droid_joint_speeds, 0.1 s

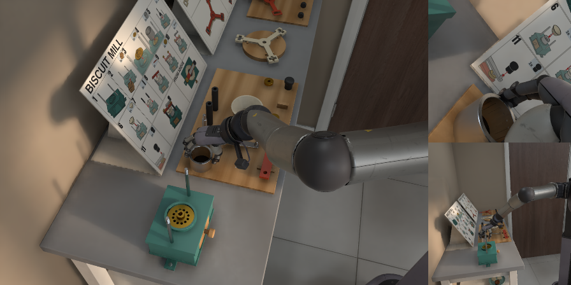R joints 96 15 -56 97 -32 48 77, 370 -573 39, 10 -11 -99, 66 -73 16, 53, tips 13 9 104, 20 77 107, 5 73 105, -8 36 47. Torso joints 845. Base. Camera 668 -31 893, -32 -52 -79, -85 53 -1

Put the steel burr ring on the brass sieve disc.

[0.31, -0.05, -0.24, 0.16, -0.49, 0.18, 0.17, 0.52, 0.000, 0.000, 0.000, 0.000, 0.000, 0.000, 0.000, 0.000, 0.000, 0.000, 0.000, 0.000, 0.003, 0.000, 0.000, 0.00]
